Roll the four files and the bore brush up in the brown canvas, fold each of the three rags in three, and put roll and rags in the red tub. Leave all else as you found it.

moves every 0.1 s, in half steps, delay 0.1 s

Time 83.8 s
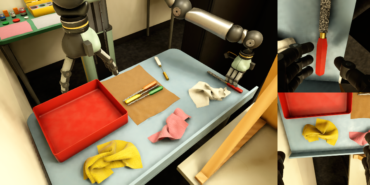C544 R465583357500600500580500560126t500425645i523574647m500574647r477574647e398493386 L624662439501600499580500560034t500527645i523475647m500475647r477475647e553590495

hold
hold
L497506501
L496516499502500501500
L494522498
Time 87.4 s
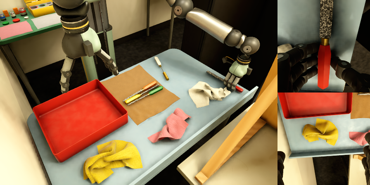C544 R465583357500600500580500560126t500425645i523574647m500574647r477574647e398493386 L623669439501600500580500560018t500519645i523483646m500483647r477484647e554588493

L496466507
L494468506
L489470505500496500500
L482474505500492500500
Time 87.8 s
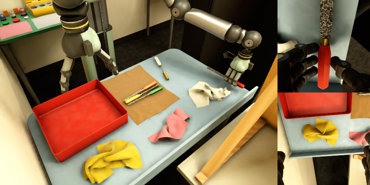C544 R465583357500600500580500560126t500425645i523574647m500574647r477574647e398493386 L623662440501600500580500560018t500519645i523483646m500483647r477484647e552591495

L472476503500488500500
L458476501499484502500
L447476501497478501500
L440476501498474499500
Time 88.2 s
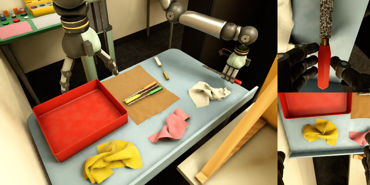C544 R465583357500600500580500560126t500425645i523574647m500574647r477574647e398493386 L617657440501600499575500566018t500519645i523483646m500483647r477484647e546596498

L432478498498470499500
L430480497497468501500
L426482496497466501500
L423484497497466501500e475520524
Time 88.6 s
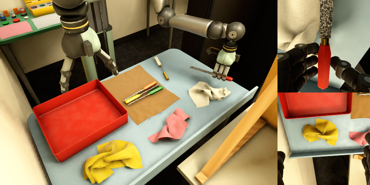C544 R465583357500600500580500560126t500425645i523574647m500574647r477574647e398493386 L603653439502600497558501581018t500519645i523483646m500483647r477484647e536604502

L422486499499466502500
L425488498499466502500
L429492499499468502500
L431494500499470502500
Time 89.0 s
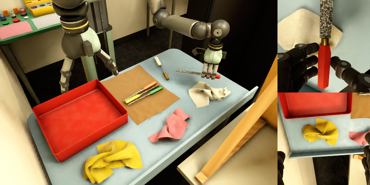C544 R465583357500600500580500560126t500425645i523574647m500574647r477574647e398493386 L584650438503600496533503595018t500519645i523483646m500483647r477484647e531609509

L435496500499472502500
L435500500499472502500
L431500500501470503500
L428502500501470503500
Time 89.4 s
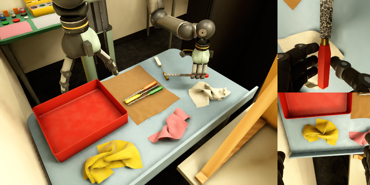C544 R465583357500600500580500560126t500425645i523574647m500574647r477574647e398493386 L569650438503600496511503599018t500519645i523483646m500483647r477484647e528611515

L426502499501468503500
L422504501501468503500
L422502501501466503500
L425504501501466503500
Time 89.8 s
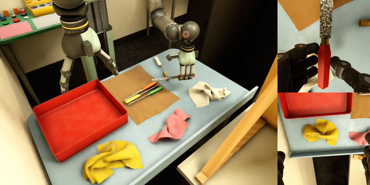C544 R465583357500600500580500560126t500425645i523574647m500574647r477574647e398493386 L553650437503600497487503599018t500519645i523483646m500483647r477484647e527612519

L425506501501468503500
L425506501499470504500
L428506500501470503500e500498493
L431506500501472503500e502498489
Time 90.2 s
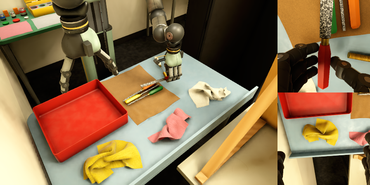C544 R465583357500600500580500560126t500425645i523574647m500574647r477574647e398493386 L536652437501600498463502593018t500519645i523483646m500483647r477484647e527613521

L438506500501474503500
L445506500501478503500
L451506498501482503500
L457506500502484501500
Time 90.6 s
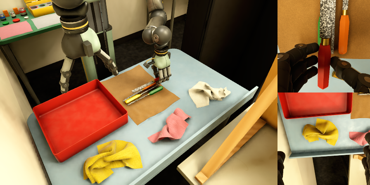C544 R465583357500600500580500560126t500425645i523574647m500574647r477574647e398493386 L523654436500600499447501584018t500519645i523483646m500483647r477484647e527613519

L467506500502488501500
L475508498499494502500
L482510498499498502500
L487512501
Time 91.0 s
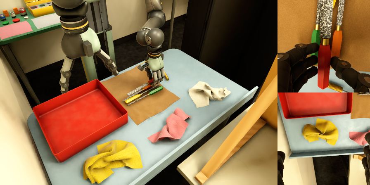C544 R465583357500600500580500560126t500425645i523574647m500574647r477574647e398493386 L516656435500600500440500580018t500519645i523483646m500483647r477484647e525613518

L490514501
L491514499
L496510499
L497506501
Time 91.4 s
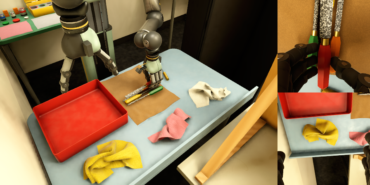C544 R465583357500600500580500560126t500425645i523574647m500574647r477574647e398493386 L514659435500600500440500580018t500519645i523483646m500483647r477484647e522614518

L499502502
hold
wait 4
L502498504
hold
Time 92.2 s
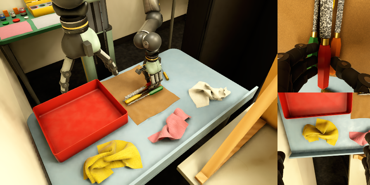C544 R465583357500600500580500560126t500425645i523574647m500574647r477574647e398493386 L514660435500600500440500580018t500519645i523483646m500483647r477484647e521614518

hold
hold
L501502503
L499504502
L499508502
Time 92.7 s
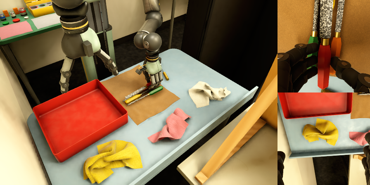C544 R465583357500600500580500560126t500425645i523574647m500574647r477574647e398493386 L514660435500600500440500580018t500519645i523483646m500483647r477484647e521614518

L501510503
L501512503
L499512502
L499508502
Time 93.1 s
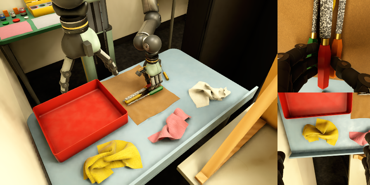C544 R465583357500600500580500560126t500425645i523574647m500574647r477574647e398493386 L514663435499600500440500580018t500519645i523483646m500483647r477484647e519614518

L501504503
L501502503t500488496i500506498m500506498r500507498
hold
hold
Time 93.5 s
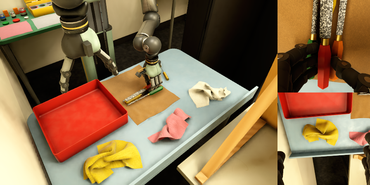C544 R465583357500600500580500560126t500425645i523574647m500574647r477574647e398493386 L514664435500600500440500580018t500519645i523483646m500483647r477484647e518615518

hold
Lt500494498i500503499m500503499r500504499
Lt500500499i500501500m500501500r500501500
Lt500501500i500499500m500499500r500499500
hold
Lt500500499i500498500m500498500r500498500
Lt500502500i500496500m500497500r500495500
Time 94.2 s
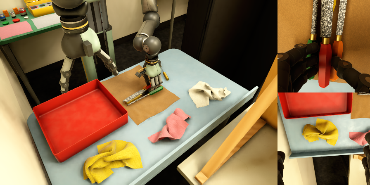C544 R465583357500600500580500560126t500425645i523574647m500574647r477574647e398493386 L514664435500600500440500580021t500521645i523483647m500482647r477483647e518615518

Lt500503500m500497500
hold
hold
Lm500499500
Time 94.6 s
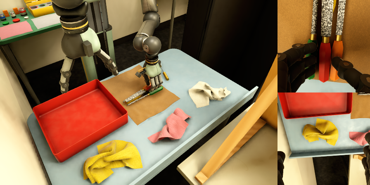C544 R465583357500600500580500560126t500425645i523574647m500574647r477574647e398493386 L514664435500600500440500580026t500523645i523479647m500479647r477479647e518615518

Lr500500499
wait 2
L501490503
L501482506
L503472507
L504466505
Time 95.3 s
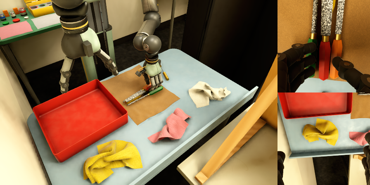C544 R465583357500600500580500560126t500425645i523574647m500574647r477574647e398493386 L514662435500600500440500580027t500523645i523479647m500478647r477479646e519614518

L504468505
L504476508
L503486509
L504494512500502500500i500499500r500499500
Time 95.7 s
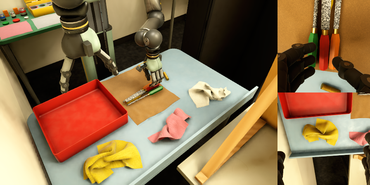C544 R465583357500600500580500560126t500425645i523574647m500574647r477574647e398493386 L515657436500600500440500580027t500523645i523479647m500478647r477479646e524613518

L504496515500506500500
L506496516500510500500
L507498519500514500500
L507498522500516500500t500501500m500499500e507500514
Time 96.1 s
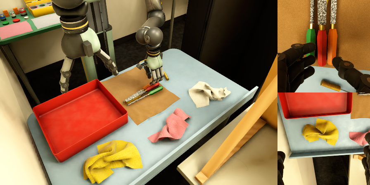C544 R465583357500600500580500560126t500425645i523574647m500574647r477574647e398493386 L516655438500600500443500582027t500523645i523478647m500478647r477478646e525613521

L508498524500518500500
L508498527500520500500
L507498529500524500500
L509498530500526500500
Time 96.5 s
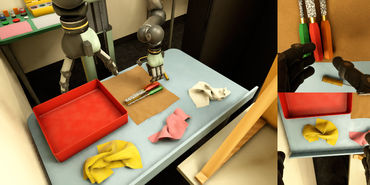C544 R465583357500600500580500560126t500425645i523574647m500574647r477574647e398493386 L517655442500600500454500589028t500524645i523478647m500478647r477478646e527614525

L508498532500528500500
L507498533500528500500i500499500r500499500
L510498535500530500500
L510498535500532500500
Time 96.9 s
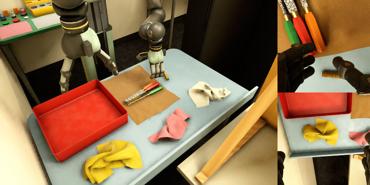C544 R465583357500600500580500560126t500425645i523574647m500574647r477574647e398493386 L519655449500600500473500596029t500524645i523478647m500478647r477478646e527614532

L509498537500534500500
L508498539500534500500t500501500i500499500m500499500e504496534
L509498537501534498500e502496533
L509500537501536498500e496498536
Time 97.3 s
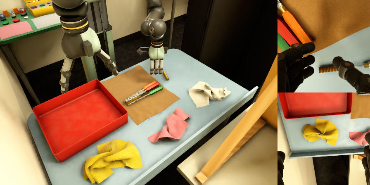C544 R465583357500600500580500560126t500425645i523574647m500574647r477574647e398493386 L521655457499600500500500600029t500524645i523477647m500477647r477477646e527614541

L508500539500536500500e493498536
L508498539500536500500t500501500m500499500r500499500e495496537
L508498539500536500500e493494536
L510500540500536500500
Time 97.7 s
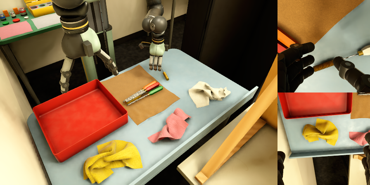C544 R465583357500600500580500560126t500425645i523574647m500574647r477574647e398493386 L523655464500600500524500597031t500525645i523476647m500477647r477477646e525613549

L508500539500536500500
L508500539500536500500i500499500r500499500
L506498538500534500500
L507498536501532498500
